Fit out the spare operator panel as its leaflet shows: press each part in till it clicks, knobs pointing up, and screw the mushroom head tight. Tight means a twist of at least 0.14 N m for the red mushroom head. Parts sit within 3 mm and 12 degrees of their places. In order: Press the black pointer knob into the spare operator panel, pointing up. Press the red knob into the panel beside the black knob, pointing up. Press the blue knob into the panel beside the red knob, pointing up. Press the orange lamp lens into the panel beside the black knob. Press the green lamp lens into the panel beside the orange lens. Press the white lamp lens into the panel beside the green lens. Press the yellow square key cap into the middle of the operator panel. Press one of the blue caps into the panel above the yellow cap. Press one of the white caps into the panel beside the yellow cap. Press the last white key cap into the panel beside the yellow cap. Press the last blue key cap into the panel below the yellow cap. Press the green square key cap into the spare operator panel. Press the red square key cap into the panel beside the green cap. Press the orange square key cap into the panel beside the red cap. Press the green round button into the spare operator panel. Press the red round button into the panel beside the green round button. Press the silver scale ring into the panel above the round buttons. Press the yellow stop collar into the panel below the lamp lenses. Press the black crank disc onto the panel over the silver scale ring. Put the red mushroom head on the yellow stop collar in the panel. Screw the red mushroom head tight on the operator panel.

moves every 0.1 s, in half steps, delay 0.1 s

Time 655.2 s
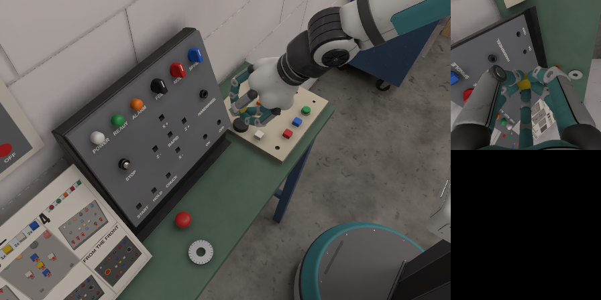C556 R514645373451585518472504404017t500483646i516495646m510512645r490514646l482494647e628534351

R491504481511500513500
R491506481509500513500
R490506483509500513500
R488506484509502513500
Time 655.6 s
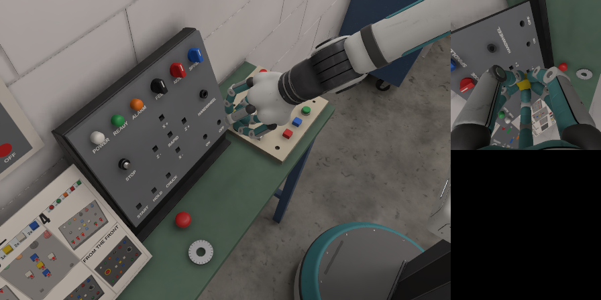C556 R511647369443579523472508404017t500483646i515495646m510513646r490514646l482494647e627534349

R490506485509502513500
R488506484509500513500t500515491i483497490l523507485
R484506483510500515500
R480510482512502516500i483497491m485493492
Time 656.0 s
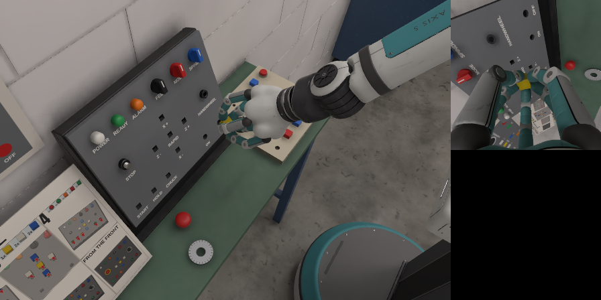C556 R508648365436571529470512405017t500483646i515495646m510513646r490514646l482494647e624535347

R476512481514502518500
R467516483517500521500
R457524482520500526500
R447528488521500529500
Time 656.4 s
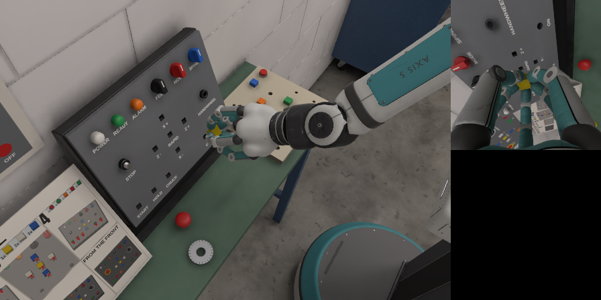C556 R501652361427558537467519407017t500483646i515495645m510513646r490514646l482494647e616538344

R443530497521500529500i483496491m485494492r511482487
R448528506514500523500
R457522513507500512500
R473512515505500505500
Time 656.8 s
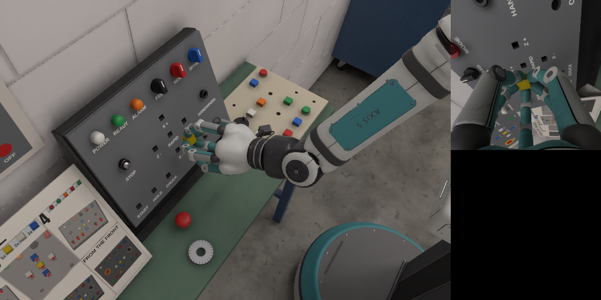C556 R488658361419539543464524410017t500483646i515495645m509513646r490514646l482494647e599549341

hold
R501498502i484495492m486494493
hold
hold
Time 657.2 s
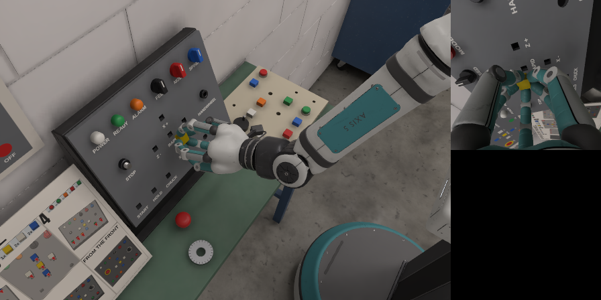C556 R485659362418537544463525410017t500483646i515495645m510513646r490514646l482494647e595552341

R496502505
R491504510
R489506511
R489504511
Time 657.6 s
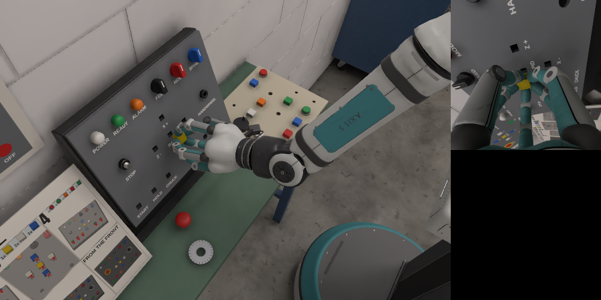C556 R483660364418537544463525410017t500483646i515495645m510513646r490514646l482494647e594554342

R491504510
R494502507
R494502507t499515491m485495493l524507484
R493502509
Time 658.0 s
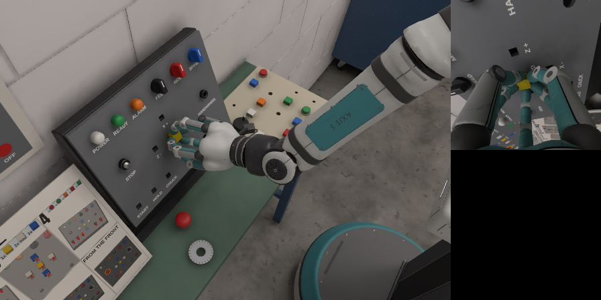C556 R481662365418537544463525410017t500483646i515495645m509513646r490514646l482494647e592555343

R493502509
R494502507
R495500505
R494500507
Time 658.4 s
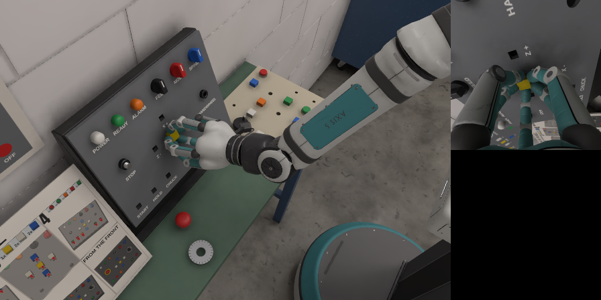C556 R480662366418537544463525410017t500483645i515495645m509513646r490514646l482494646e591556343

hold
R496500505
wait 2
R501498502
R504496499
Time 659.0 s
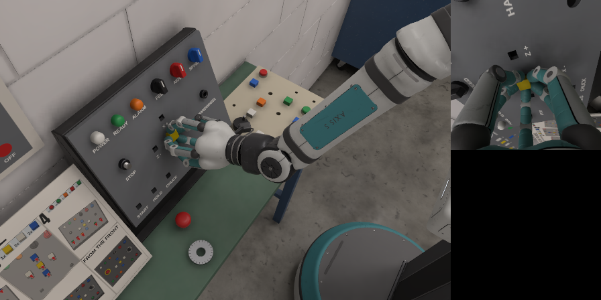C556 R479663367418537544463525410017t500483645i515495645m510513646r490514646l482494646e590557343

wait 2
Rt500507496i493499497m494497497r505490495l513503493
Rt500499500i499500500m500499500r500499500l501500500
Ri501500500m500501500r500501500l499500500
Rm500501500r500501500
Rt500500499i500499499r500500499l500500499
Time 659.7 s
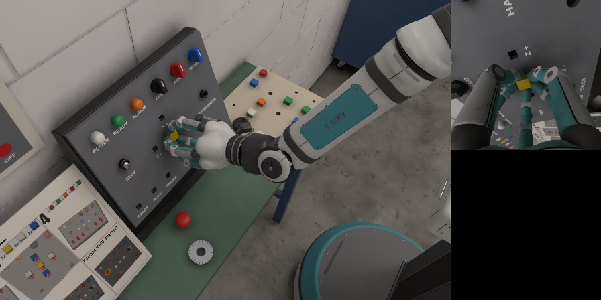C556 R480662366418537544463525410021t500481646i518495646m511514646r489516646l480493647e591556343

Rt500499499i501499499m500502499r499500499l499500499
Rt500497499i502498499m501503499r498502499l498499499
R504496499t500498500m500503500r498501500
R520488489498500499500t500496500i505497500m502506500r497504500l497499500
R538480475497500497500t500497501i504498501m503504501l497499501
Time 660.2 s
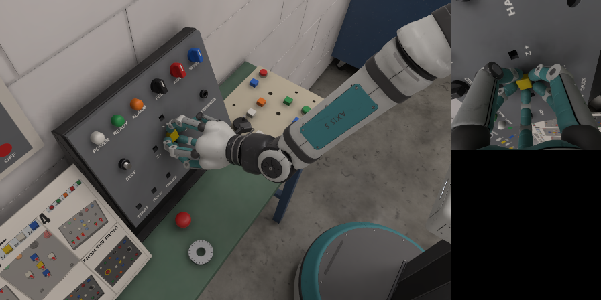C556 R480662366418538544463525410026t500479645i519494645m512516646r488517646l479493646e591556343

R558470462492502490500t500497501i504499501r498503501
R572466451489502480500
R583464448485502473500
R587466449483502470500m500501500
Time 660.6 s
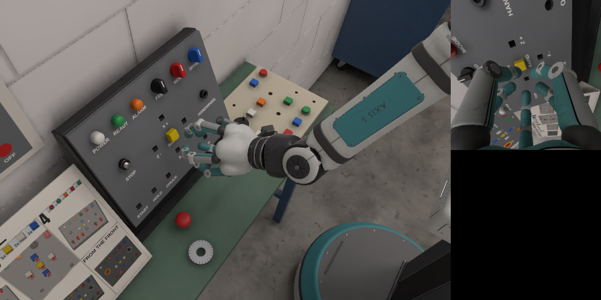C556 R493656357423549542465523409033t500475646i523492646m515520646r485520647l476492647e602547340

R585472457481502470500
R580480466482502468500
R577488476483502470500
R578496486483502470500
